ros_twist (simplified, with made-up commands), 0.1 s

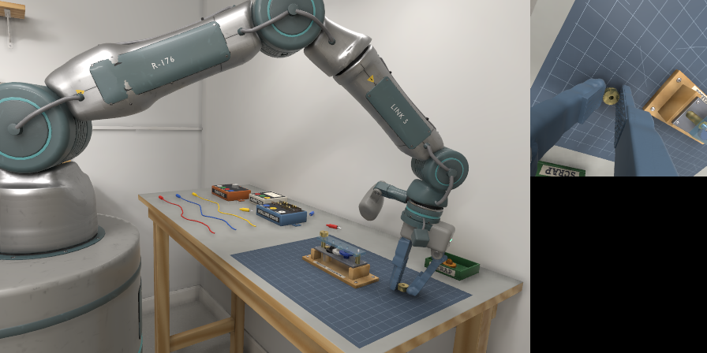R 633 -209 15, -7 17 -98, -36 91 19, 19. Base. Camera 35 -644 344, 52 84 -17, 85 -52 4

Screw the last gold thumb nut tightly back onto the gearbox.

twist: {linear: {x: -0.010, y: 0.022, z: 0.085}, angular: {x: 0.00, y: 0.00, z: 1.82}}
gripper: {position: 0.000}
cmd_vel: {linear: {x: 0.000, y: 0.000}, angular: {z: 0.00}}
